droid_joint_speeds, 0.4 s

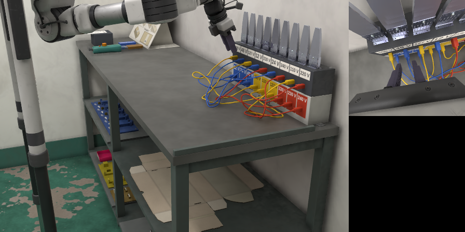R joints 54 100 -88 99 80 -73 52, 855 -43 168, 44 -3 -90, -8 -100 0, 28. Torso joints 618. Base. Camera 22 -1338 489, 39 85 -36, 91 -42 -1

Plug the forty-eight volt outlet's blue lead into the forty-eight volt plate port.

[0.29, 0.19, 0.28, 0.44, 0.22, -0.17, 0.17, 0.46, 0.004, 0.000, 0.000, 0.000]
